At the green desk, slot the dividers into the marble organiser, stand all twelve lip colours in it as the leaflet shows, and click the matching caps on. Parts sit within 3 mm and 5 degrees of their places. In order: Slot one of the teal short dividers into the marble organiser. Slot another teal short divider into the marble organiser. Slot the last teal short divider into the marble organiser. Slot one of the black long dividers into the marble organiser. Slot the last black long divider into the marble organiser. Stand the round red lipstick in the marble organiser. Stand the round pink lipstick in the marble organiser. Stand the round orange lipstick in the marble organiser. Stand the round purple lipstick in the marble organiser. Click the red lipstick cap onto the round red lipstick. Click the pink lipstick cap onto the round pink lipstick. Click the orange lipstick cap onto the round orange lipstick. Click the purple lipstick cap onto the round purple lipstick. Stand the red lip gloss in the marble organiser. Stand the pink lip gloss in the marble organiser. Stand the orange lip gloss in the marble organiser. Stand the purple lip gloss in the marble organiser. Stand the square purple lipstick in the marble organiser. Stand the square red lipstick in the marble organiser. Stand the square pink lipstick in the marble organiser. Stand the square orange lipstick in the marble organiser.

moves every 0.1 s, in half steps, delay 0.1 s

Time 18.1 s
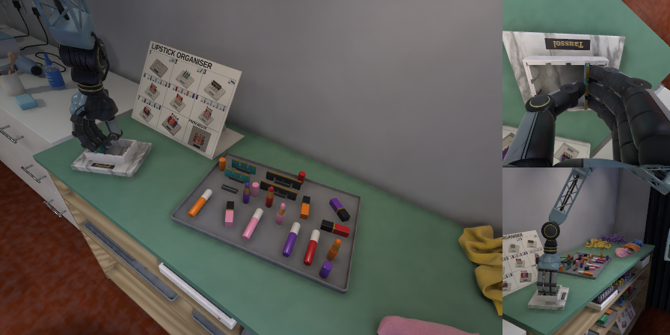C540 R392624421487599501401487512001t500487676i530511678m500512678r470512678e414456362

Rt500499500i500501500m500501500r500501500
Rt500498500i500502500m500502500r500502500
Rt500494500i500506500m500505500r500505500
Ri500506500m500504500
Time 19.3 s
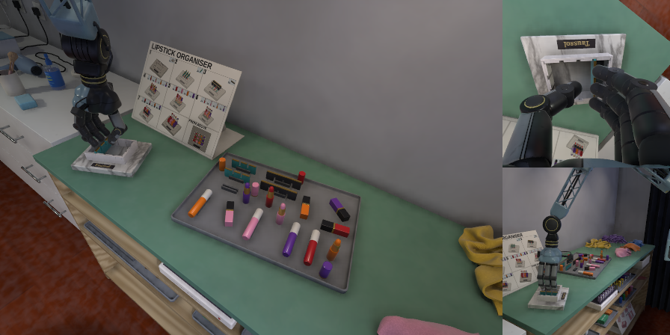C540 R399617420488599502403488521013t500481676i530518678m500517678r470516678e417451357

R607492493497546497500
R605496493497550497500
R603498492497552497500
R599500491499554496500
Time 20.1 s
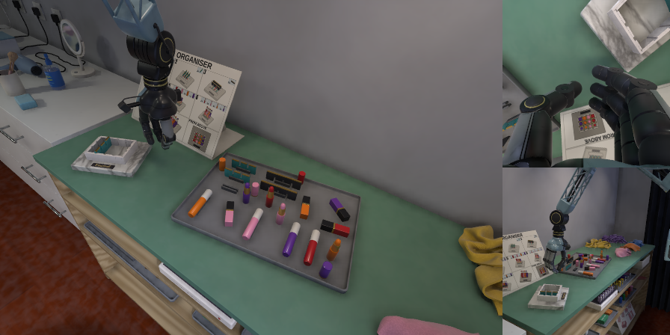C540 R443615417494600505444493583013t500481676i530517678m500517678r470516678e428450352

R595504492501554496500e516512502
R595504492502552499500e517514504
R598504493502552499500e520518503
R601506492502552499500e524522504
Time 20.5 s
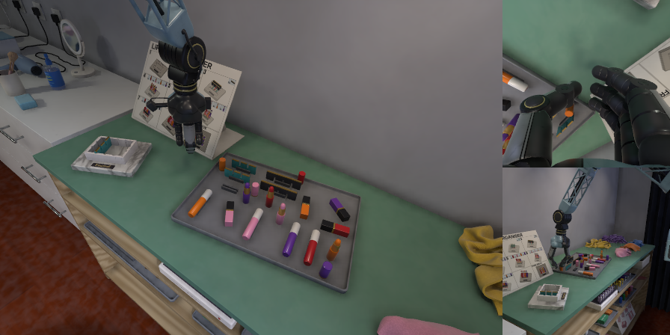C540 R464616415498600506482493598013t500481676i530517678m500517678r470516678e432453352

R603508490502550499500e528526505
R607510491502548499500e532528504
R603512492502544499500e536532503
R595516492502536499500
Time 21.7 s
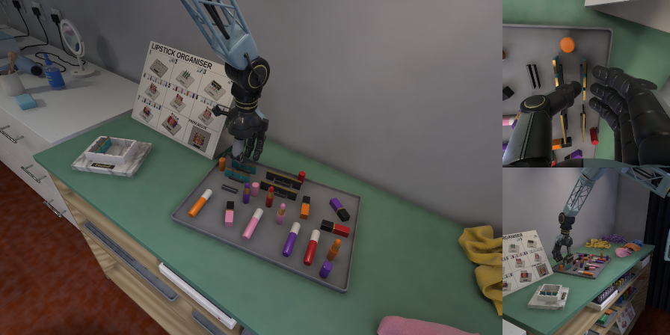C540 R504622412504600509542491590013t500481676i530517678m500517678r470516678e446466354

R500530502
R500526500
R499516498
hold
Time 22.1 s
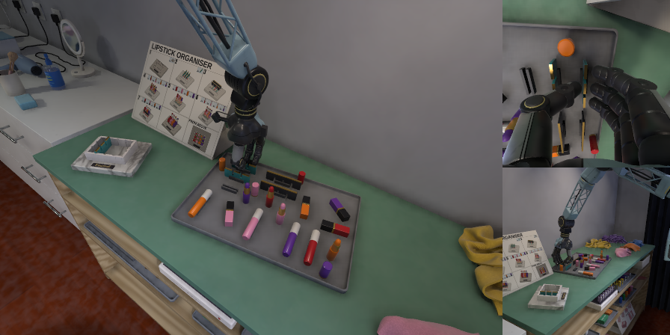C540 R504628412503600509540491591013t500481676i530517678m500517678r470516678e448470355

hold
hold
Rt500503500i500498500m500499500r500498500
Rt500506500i500495500m500495500r500495500
hold
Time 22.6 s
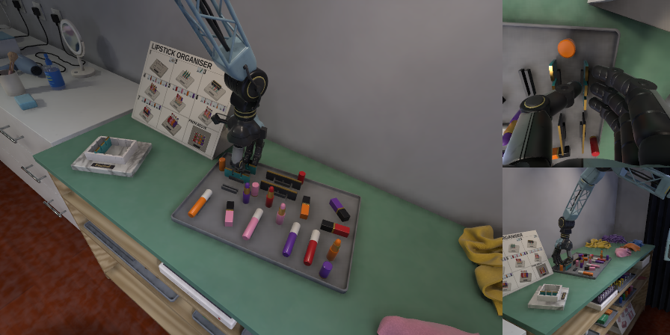C540 R504629412504600509540491591012t500481676i530517678m500516678r470516678e448470355

Rt500506500i500495500m500495500r500495500
Rt500506500i500495500m500495500r500495500
Rt500501499i500495500m500495500r500498500
Rt500503498i500499499m500499499
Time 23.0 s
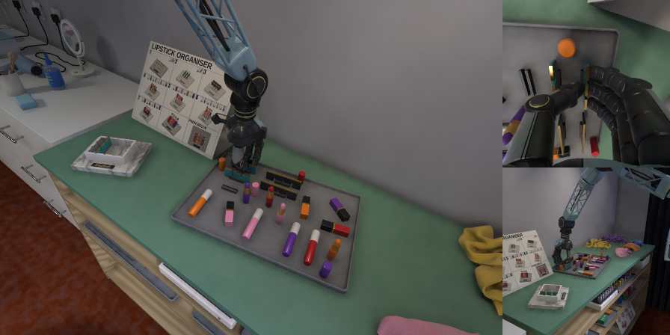C540 R504629412504600509540491591002t500487677i530511678m500511678r470511678e448470355

Rt500507497i500498499m500498499r500497499
Rt500511495i500498498m500497498r500496498
Rt500512495i500496498m500496498r500495497
R500496500m500495498
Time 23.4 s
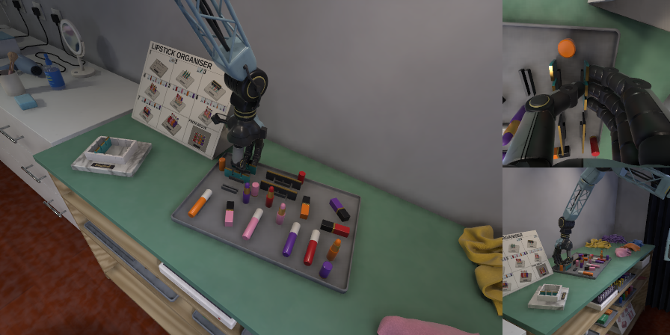C540 R504629412504600509540491591000t500487676i530511678m500511678r470511678e448470355

R500480500r500495498
R498462500500502500500
R479442501500510500500t500510496i500495498
R454432503500518500500
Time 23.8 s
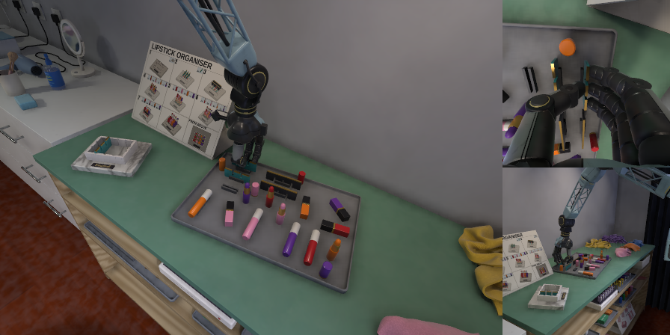C540 R504625412504600509541490591000t500488676i530511678m500511678r470511678e447467354

R424442506498526501500
R410462507498530501500
R405478508498532501500
R406486506498534501500
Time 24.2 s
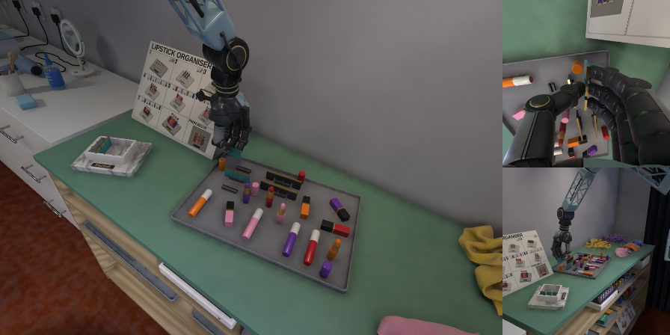C540 R489613413505600508556491582000t500488676i530511678m500511678r470511678e432456355

R408490506498534501500
R410494507500536500500
R414494508500536500500e409492517
R414496506498536501500
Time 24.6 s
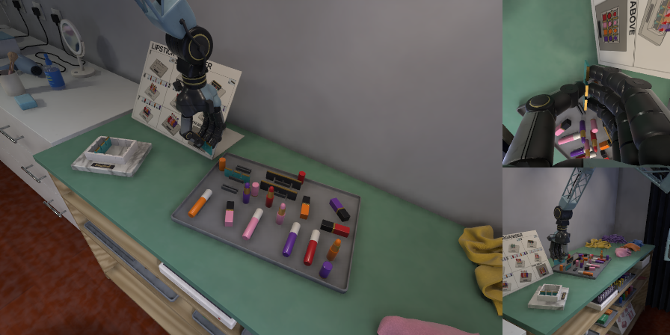C540 R469610415506600506576491564000t500488676i530511678m500511678r470511678e414451358

R414498506498534501500
R416498506500534500500
R414500506500536500500
R414502506498536500500
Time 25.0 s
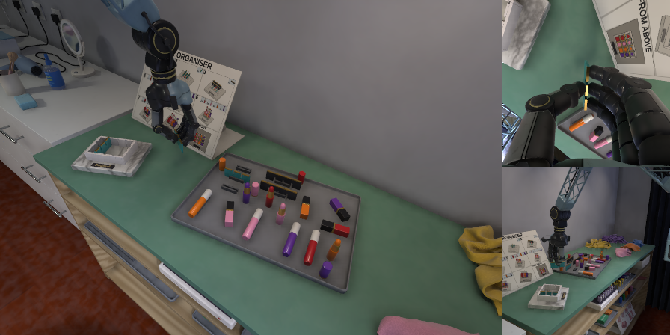C540 R451610416507600504591492541000t500488676i530511678m500511678r470511678e396450360

R412502505499534498500
R408502504500534498500
R404502505500532500500
R404506507500532500500
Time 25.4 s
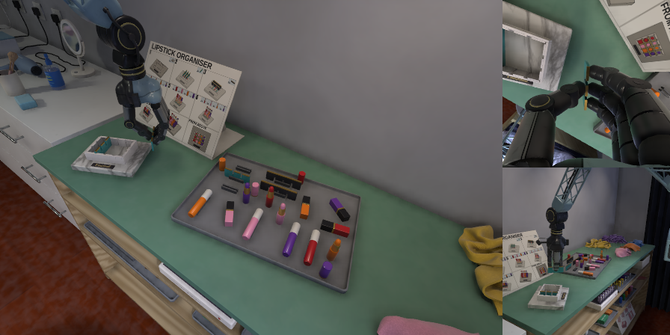C540 R431610417509600502598491516000t500488676i530511678m500511678r470511678e377451361

R405510508500530498500
R410512505500524498500
R434516502500516500500
R460518503500510500500e462520503
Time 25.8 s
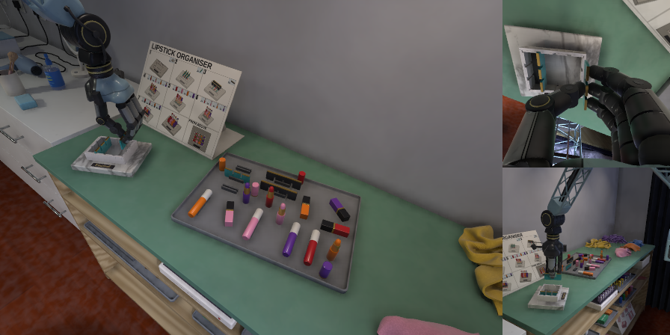C540 R411612419510600500599490493000t500488676i530511678m500511678r470511678e358454360

R483512502
R494506501500502500500
hold
hold
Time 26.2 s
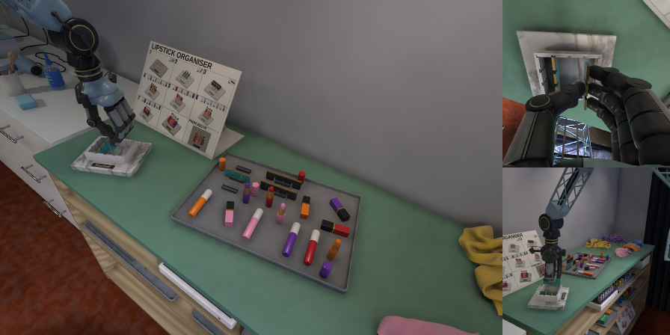C540 R405614419510599499599490488000t500488676i530511678m500511678r470510678e353457360

hold
hold
R500500500
R500506502499498498500
R497510503499498496500
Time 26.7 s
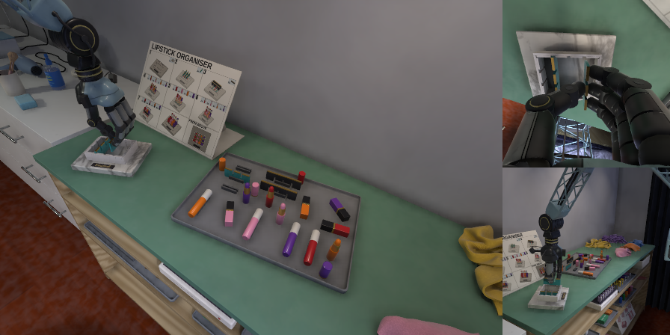C540 R405615419510599499599490488000t500488676i530511678m500511678r470510678e353457360

R497512503499498496500
R500510502
R500510500
R500510498
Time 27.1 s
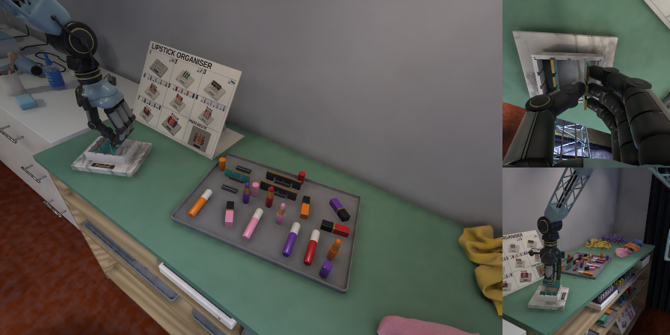C540 R405617420513599499599487490000t500488676i530511678m500511678r470510678e350460361

R500512498
R500512500
R500510500
R500510500
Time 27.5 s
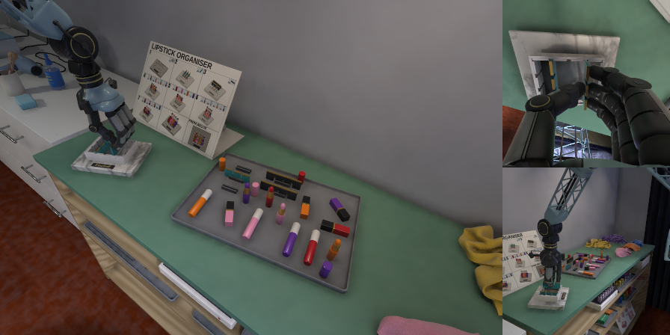C540 R405619420513599499599487490000t500488676i530511678m500511678r470510678e351461362

R500512498
R500512498
R500510500
R500510500
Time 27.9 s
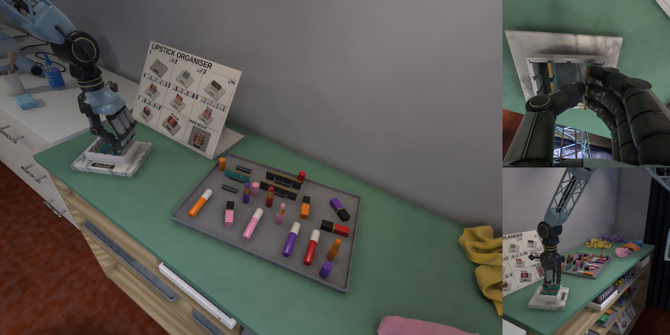C540 R405622419513599499599487490000t500488676i530511678m500511678r470510678e351463363

R500510500
R500506500
hold
hold
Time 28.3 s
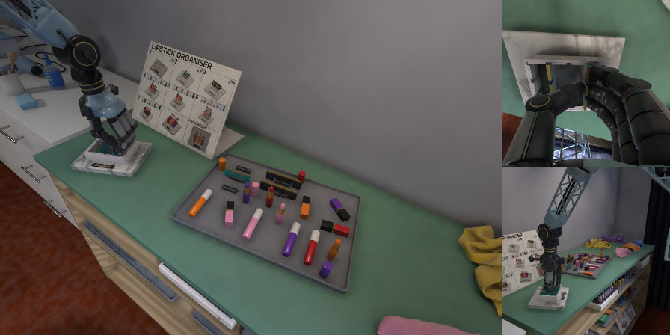C540 R405624420513599499599487490000t500488676i530511678m500511678r470511678e351464364

Rt500505498i500498499m500497499r500497499
Rt500499500i500499500m500499500r500499500
Ri500501500m500501500r500501500
hold
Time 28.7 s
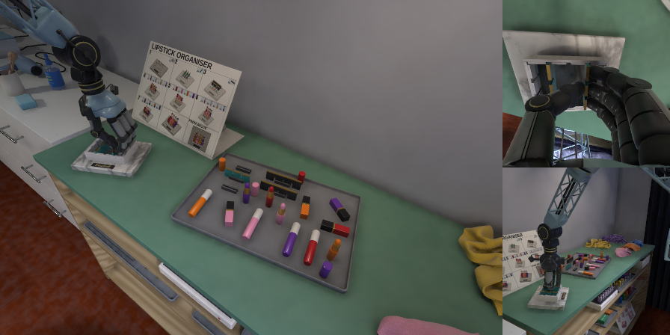C540 R405624419513599499599487490001t500487676i530511678m500511678r470511678e351464364

Rt500499500i500501500m500501500r500501500
Ri500502500m500502500r500502500
Rt500495500i500506500m500505500r500505500
Ri500506500
Rm500503500r500503500
Ri500501500
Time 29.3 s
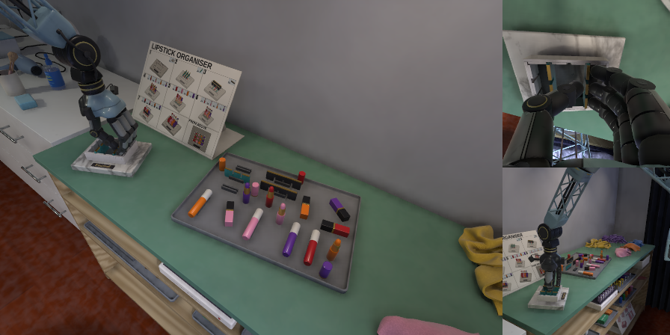C540 R405624419513599499599487490010t500483676i530516678m500516678r470515678e351464364

R502490499
R504474499500498500500
R522464495500492500500i500499500
R554464489498484501500
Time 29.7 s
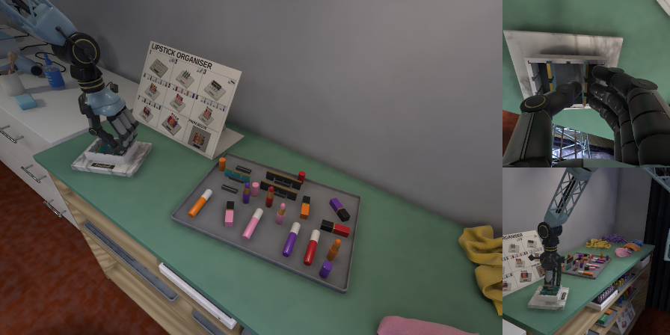C540 R405621419513599499599487490012t500481676i530518678m500516678r470516678e352462363

R579472487498476501500
R591482483500472502500
R591490481500470502500
R589496481499468504500e590484503
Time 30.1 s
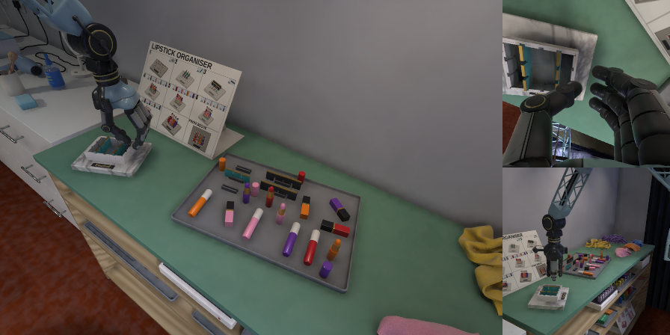C540 R420615417512599500599488507012t500481676i530517678m500516678r470516678e365455362

R584500484499466504500e588488501
R582500483500466502500e591490498
R580500485500466500500e590490493
R578500484500466502500
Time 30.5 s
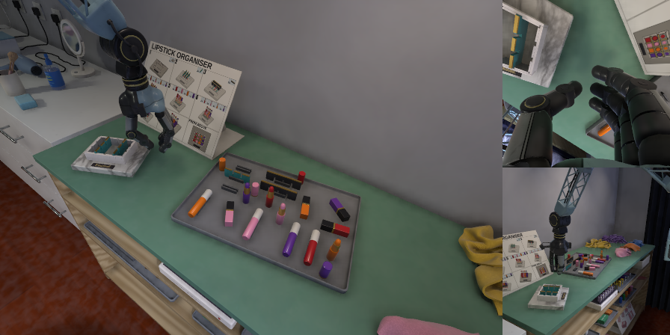C540 R439615413510600502594490532012t500481676i530517678m500517678r470516678e385452362

R578502484500466502500
R578502484500466500500
R576504484500466500500
R578504484501466502500
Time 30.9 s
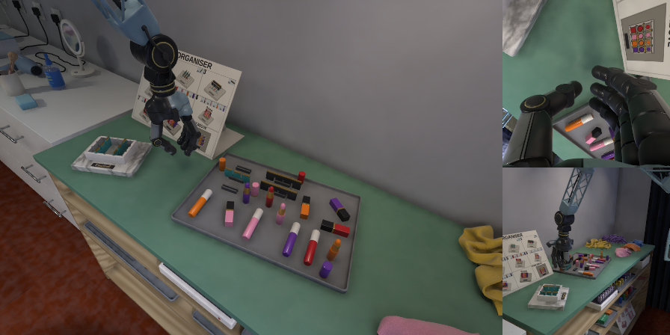C540 R456615409508600504583491556012t500481676i530517678m500517678r470516678e404451360

R580506483501466502500
R583506481502466500500
R584506484500466500500
R588508485500468500500
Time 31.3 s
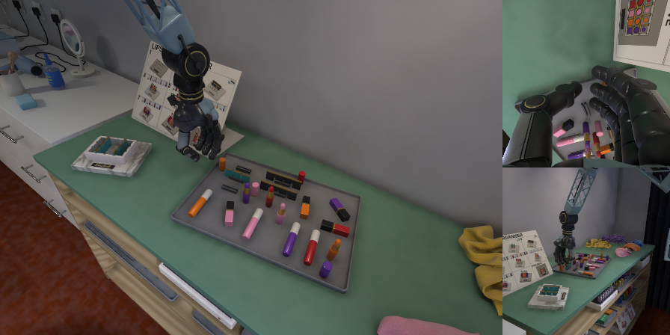C540 R473617406506600506565492575012t500481676i530517678m500517678r470516678e424452355

R589512483502470500500
R587514480502474500500
R572516485502480499500
R547520491502486499500
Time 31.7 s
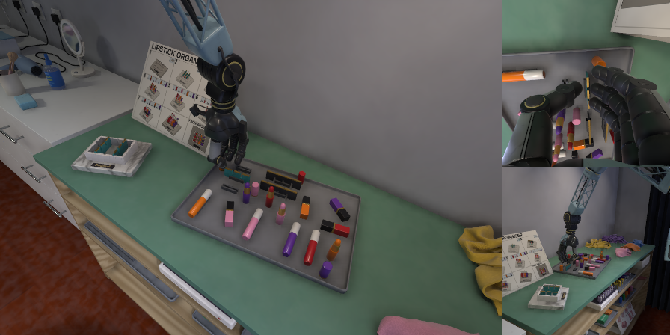C540 R492619402504600508546492588012t500481676i530517678m500517678r470516678e442456349

R524518496
R509508498500498500500
hold
hold
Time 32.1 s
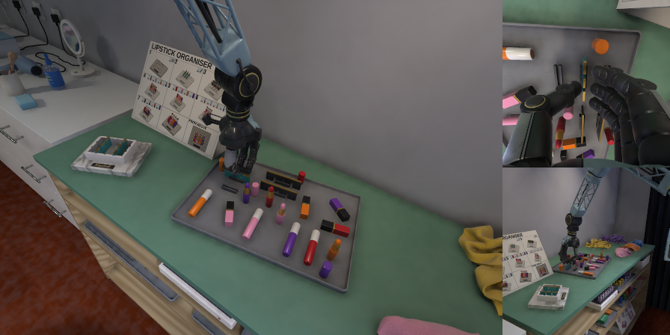C540 R499623401503600508540491591012t500481676i530517678m500517678r470516678e449459348

hold
R500512500
R498524500
R498530500
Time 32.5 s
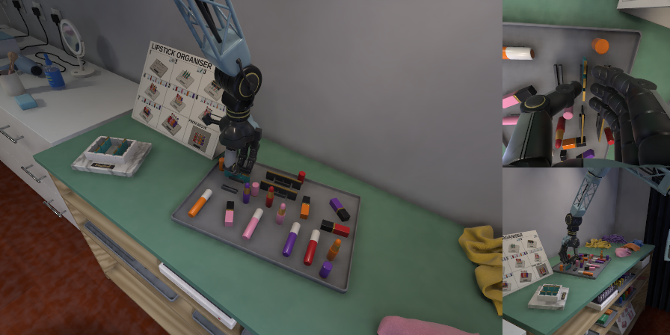C540 R499623401504600509540491591012t500481676i530517678m500517678r470516678e449460348

R500526500
R500514500
hold
hold
